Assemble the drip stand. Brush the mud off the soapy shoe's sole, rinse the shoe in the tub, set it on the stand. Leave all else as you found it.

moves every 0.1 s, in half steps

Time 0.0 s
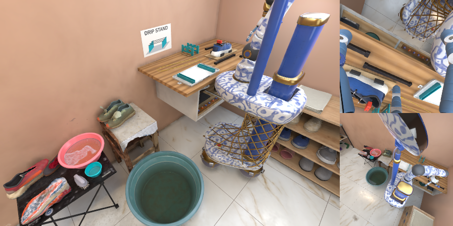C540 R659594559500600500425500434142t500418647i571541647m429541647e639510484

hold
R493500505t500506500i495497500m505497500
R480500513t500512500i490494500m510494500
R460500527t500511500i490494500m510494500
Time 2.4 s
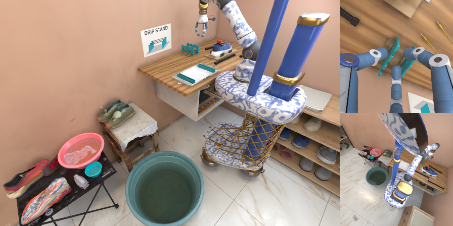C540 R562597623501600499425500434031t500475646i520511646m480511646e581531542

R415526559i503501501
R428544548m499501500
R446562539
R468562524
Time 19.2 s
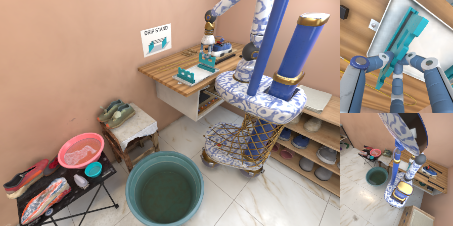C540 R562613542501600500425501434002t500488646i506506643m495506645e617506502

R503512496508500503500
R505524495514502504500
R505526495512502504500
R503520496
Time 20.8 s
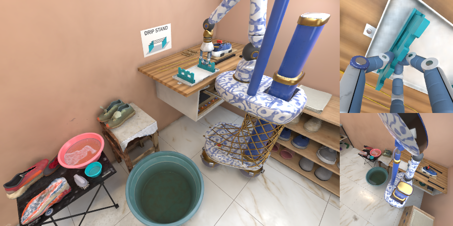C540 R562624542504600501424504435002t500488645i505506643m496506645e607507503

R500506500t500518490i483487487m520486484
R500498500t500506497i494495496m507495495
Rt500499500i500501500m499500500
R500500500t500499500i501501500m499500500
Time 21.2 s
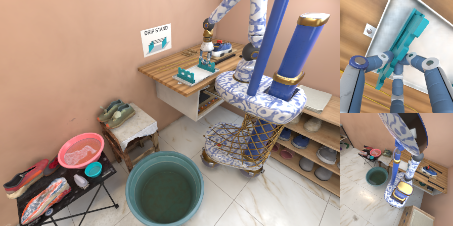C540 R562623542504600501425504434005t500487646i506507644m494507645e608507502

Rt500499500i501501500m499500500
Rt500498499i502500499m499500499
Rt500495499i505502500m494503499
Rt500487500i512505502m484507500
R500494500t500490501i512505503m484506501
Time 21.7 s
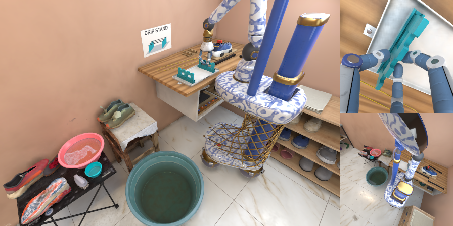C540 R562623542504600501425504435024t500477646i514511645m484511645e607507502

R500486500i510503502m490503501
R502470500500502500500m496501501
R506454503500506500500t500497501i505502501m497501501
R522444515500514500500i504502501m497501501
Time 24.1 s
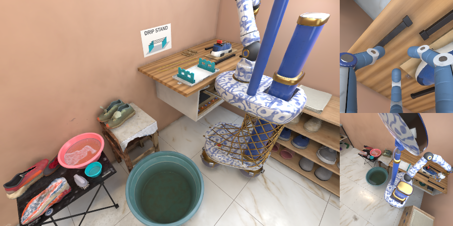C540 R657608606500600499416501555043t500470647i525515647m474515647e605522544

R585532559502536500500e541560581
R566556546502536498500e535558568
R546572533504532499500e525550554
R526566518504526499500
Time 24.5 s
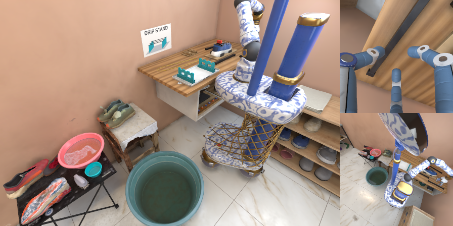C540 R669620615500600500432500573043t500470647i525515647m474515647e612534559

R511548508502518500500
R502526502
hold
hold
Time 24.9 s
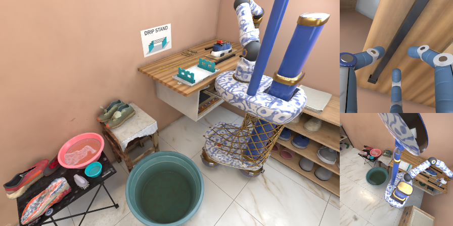C540 R670624616499600500436500577043t500470647i525515647m474515647e613538562

hold
hold
R498506500
R498514500500502498500
R498526500
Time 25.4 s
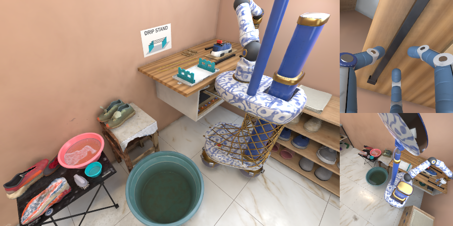C540 R670626615500600500437500577043t500470647i525515647m474515647e612538562

R498534500
R498536500
R500532500t500503500i498499500m502499500
R500524500t500505500i496497500m504497500
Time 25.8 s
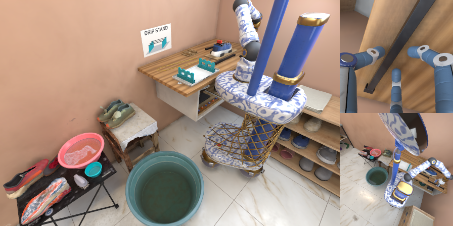C540 R670633615500600500437500578042t500471647i525515647m475515647e612540564

R500516500t500505500
R500508500t500505500i496497500m504497500
R500504500t500505500i496498500m505498500
Rt500505500i496498500m505498500
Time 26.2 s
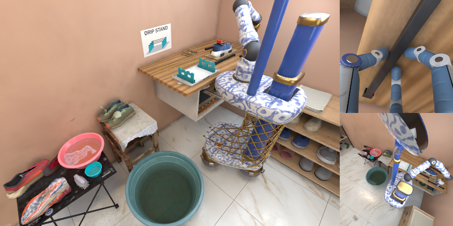C540 R670635615500600500437500578030t500478647i520511647m479512647e613541565

Rt500505500i496498500m505498500
Rt500505500i496498500m504497500
Rt500499500i495498500m504497500
Rt500499500i500500499m505496500
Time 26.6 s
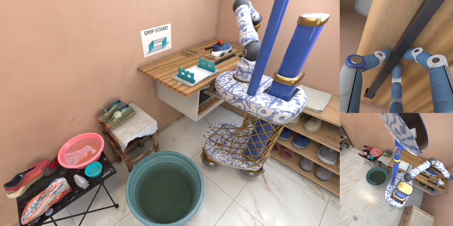C540 R670635615500600500437500578023t500481647i517510647m484510647e613541565

Rm505496499
Ri502501500m506496500
Rt500505498i496497499m505496497
R500500500t500514494i485491493m514491491
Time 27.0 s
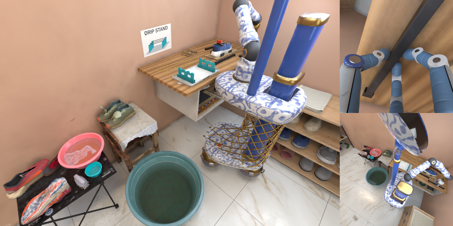C540 R670635616500600501437500578021t500479647i517510646m488508648e613541565

R500496500t500521489i476486485m522486483
R500484500t500523487i479486485m521485483
R500464500t500524487i487487490m515484488e493490493
R500444500t500523488i484487488m513483489e494484487
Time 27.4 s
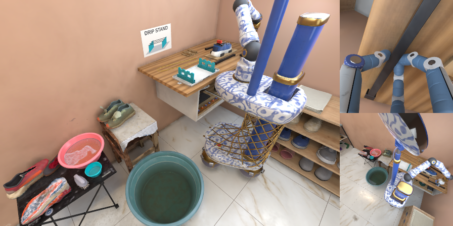C540 R670633616500600500437500578009t500482646i507508642m495508643e612540564

R500420500t500522489i485487488m512483489e497474479
R498400498e498466471
R491392495e497462467
R482394487i485487488m511482488e491462462
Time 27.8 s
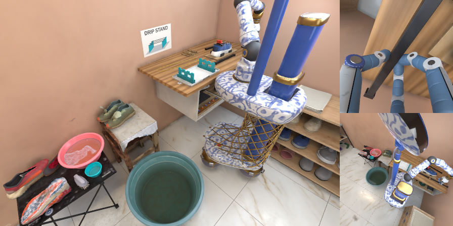C540 R669613615501600501437500578009t500481646i507508643m495508644e611533558

R461408474500498500500e477458452
R439428463t501522488m511481489
R418458452m518485485
R407480444
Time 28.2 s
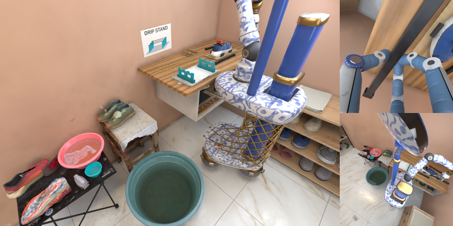C540 R657597608501600501436500577009t500481646i506507642m495507644e604523545

R400494439e456456413
R398500437498498502500e462462410
R398502439
R398502439
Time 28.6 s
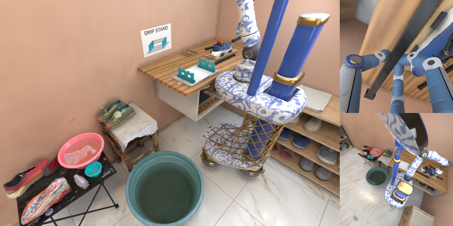C540 R637596596501600501436499577009t500481646i506507643m495508644e597514525

R398502437e501470407
R398502437e502478413
R398502439e489490422
R398502439e464502428
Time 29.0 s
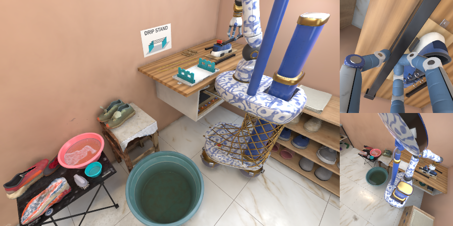C540 R616597583501600501436499577009t500481646i506507643m495508644e597510506

R398500437498498500500e441514431
R396500437
R398500437
R398500437498500502500
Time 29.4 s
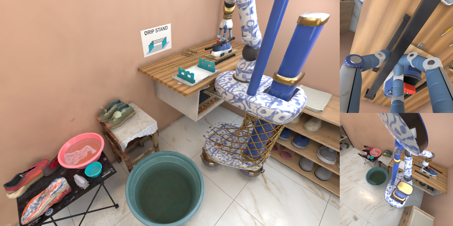C540 R598597572501600501435500576009t500481646i506507643m495508644e585514491

R398500439
R398500439
R398500439498498502500
R398500439
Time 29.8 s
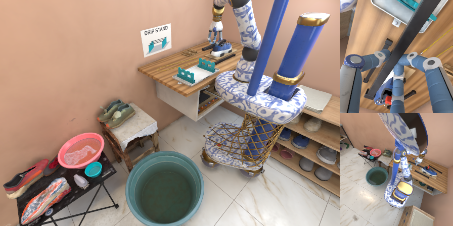C540 R574596557501600500435501576009t500481646i506507643m495508644e577520477

R398500439
R398500439
R398502439
R400508439500498502500e482534459
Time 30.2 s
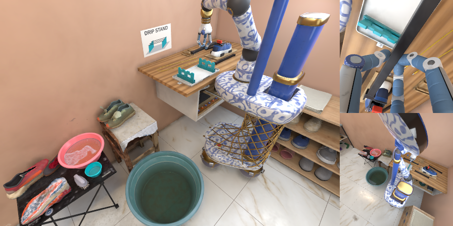C540 R554596545501600500435501576009t500481646i506507643m495508644e574526466

R405524442e477536464
R416540450e475534474
R438554465
R461562478
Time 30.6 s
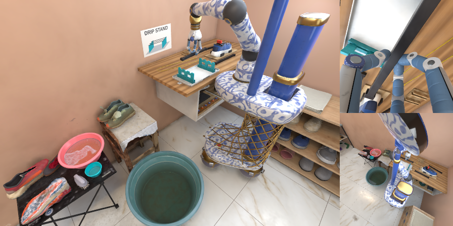C540 R537604535501600500434501575009t500481646i506507643m495508644e569533460

R481548489
R492528497
R500512500
R500504500
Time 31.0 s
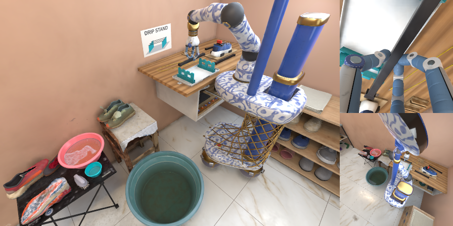C540 R535611533501600500434500575009t500481646i506507643m495508644e568535459

hold
hold
R502502502
R502508502498502498500
R504516503496502497500
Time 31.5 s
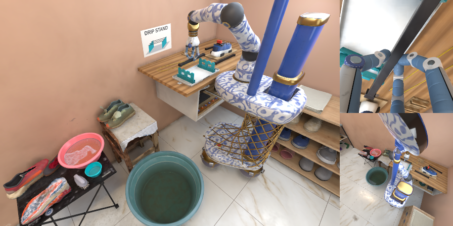C540 R535611533501600500434500575009t500481646i506507643m495508644e567535460

R504520503496504497500m517484485
R504522501496504497500
R502520502e485512504
R500520502
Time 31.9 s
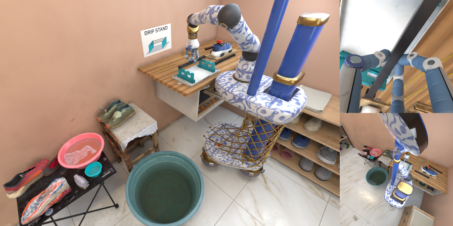C540 R535616534503600497436504577009t500481646i506507643m495508644e564537461

R500516500
R502512500
R500508500m517485485
R500504500
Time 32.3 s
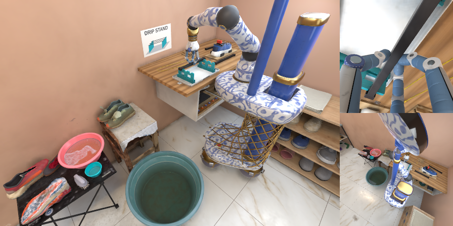C540 R535619534503600497436504577009t500481646i506507643m496507644e563538461

hold
hold
R500498500t500511495i492493494m509492493
R500496500t500499500i499500500m501500500
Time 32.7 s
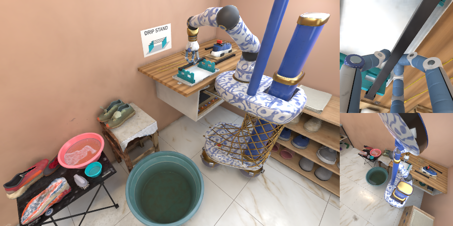C540 R535619534503600497436504577010t500481647i507507643m495508644e564538461

R500496500i501500500m499500500
Rt500499500i501501500m499501500
Rt500499499i501501499m498501499
Rt500498500i502501500
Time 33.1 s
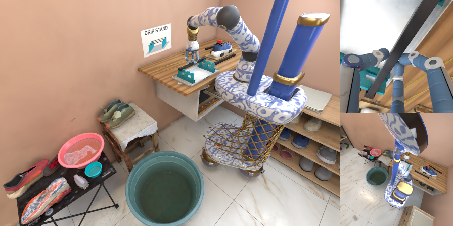C540 R535619534503600497436504577015t500478647i509509643m493509644e564538461

Rt500493499i509504501m489504501
R500496500t500494500i511504503m487504503
R500490500t500498500i510503503m488503503
R500478500i507501502m493502501
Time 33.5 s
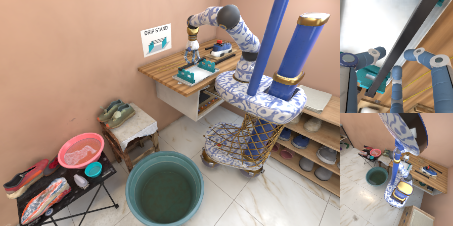C540 R535617534503600497436504577033t500473647i519512646m481513646e564537461

R502462502i504501501m496501500
R505442509t500497500i505502501m494502500
R512426518500502500500e515482510
R521426535502502500500
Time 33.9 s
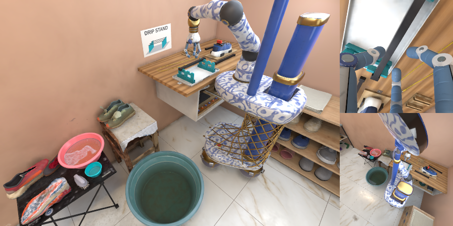C540 R537604536502600498437503577041t500471647i524514647m475514646e567534462

R534436557i502501500
R546456577502502500500
R554476591504504501500e489480563
R557492597e484486566
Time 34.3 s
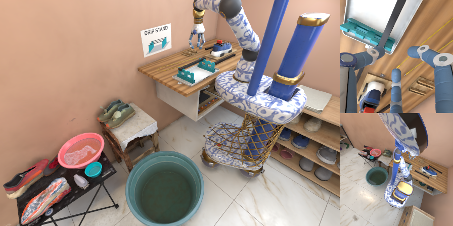C540 R546597552502600499438502578043t500470647i525515647m474515646e567528472

R559498597504502499500e487488575
R559500599504502499500e493490578
R557500597504504501500e495492580
R559500597506504501500e494496582
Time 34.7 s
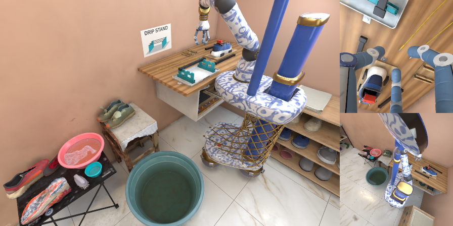C540 R557597570502600500439501579043t500470647i525515647m474515646e565526489

R559498599e498500583
R559498597504502501500e500504587
R557500597504502501500e504508587
R557500597506502501500e506512588
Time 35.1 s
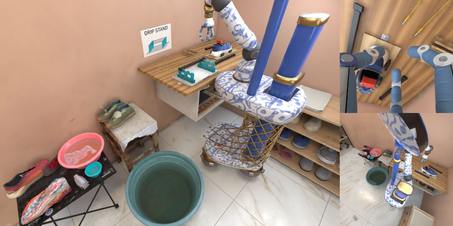C540 R569596591501600502441499580043t500470647i525515647m474515646e565527507

R557500597506504501500e510516588
R559500597e513520591
R557500599504502501500e519524594
R557500599506502501500e525528593
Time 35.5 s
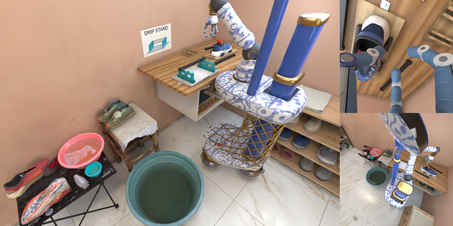C540 R581596611501600504442497582043t500470647i525515647m474515646e568531527

R557500599506502501500e531532591
R557500597506504501500e540536591
R557500597e547540592
R557502597506502501500e556544591
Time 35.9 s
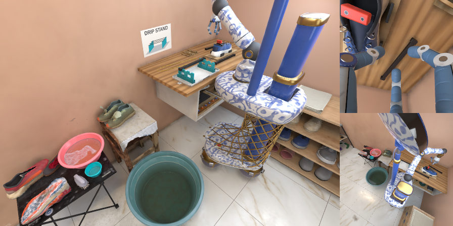C540 R595596634501600507444495583043t500470647i525515647m474515646e576539547

R557504599506502501500e568550591
R553512598506502501500e578558588
R549524596506502503500e589568585
R538546584506502503500
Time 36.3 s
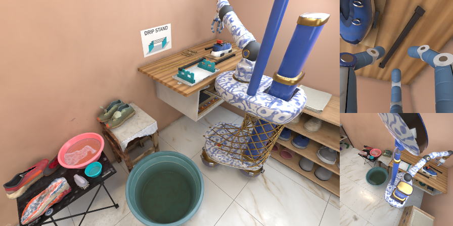C540 R606600654500600510446492583043t500470647i525515647m474515646e592551566

R526572570
R514588557504502501500
R504596545504504503500
R498584530504502503500
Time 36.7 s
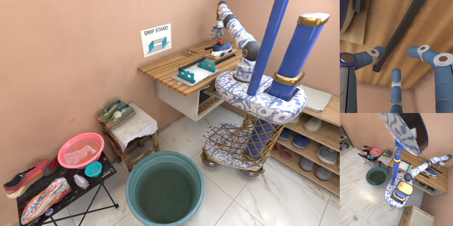C540 R609617664500599511447490585043t500470647i525515647m474515646e604566576

R495562520
R497536510504500501500
R497514506
hold
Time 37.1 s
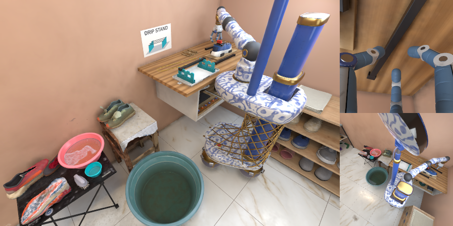C540 R608624666499599513447488584043t500470647i525515647m474515646e603570577

hold
R500500500
R500502500
R502508500
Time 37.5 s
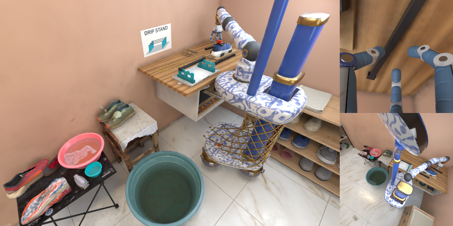C540 R609624666499599513447488584043t500470647i525515647m474515646e603570577

R504518503
R504530503
R504536503
R502536502500502500500
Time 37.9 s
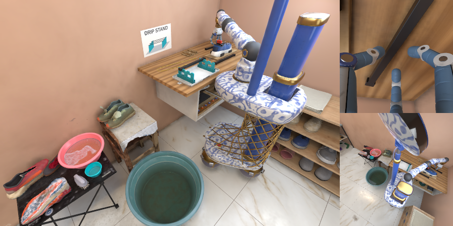C540 R609631667499599513447489584043t500470647i525515647m474515646e602572577

R500528502t500505500i496497500m504498500
R500522500
R500514498t500505500i496497500
R500506500t500505500i495498500m504498500
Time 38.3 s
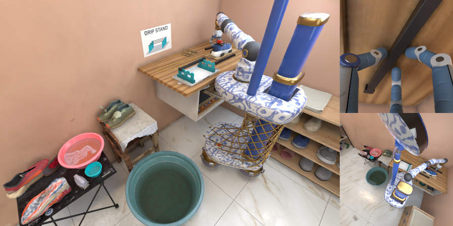C540 R609635667500599513448488585034t500476646i521512647m478513646e601573577

R500502500t500505500i495498500m504498500
Rt500505500i495498500
Rt500505500i496497500m504498500
Rt500505500i496497500m504498500
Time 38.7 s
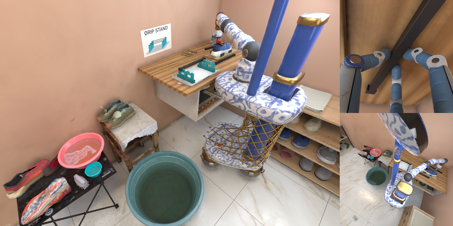C540 R609635667500599513448489585024t500481647i517510647m482511647e601573577

Rt500499500i500499500m504497500
Rm504497500
Rm504496499
Rm505496500
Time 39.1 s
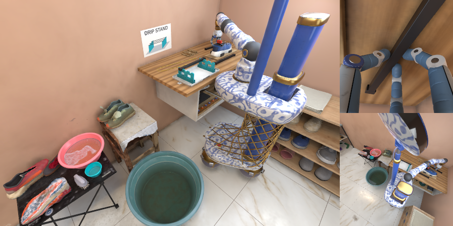C540 R609635667500599513448489585022t500480647i517510647m485510647e601573577

hold
R500498500m505496499
R500492500m506495499
R500478498m506495499
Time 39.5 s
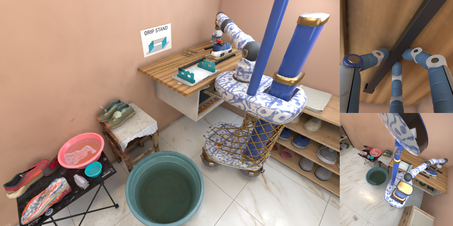C540 R609634667500599513448489585020t500478647i517510647m489508647e601573577

R501458496t500506498i493496497m506495497
R501436490498498500500t500515493i483490491m514491490
R502414484t500523488i476486484m521486482
R499402476498498500500t500523488i481488487m519484483
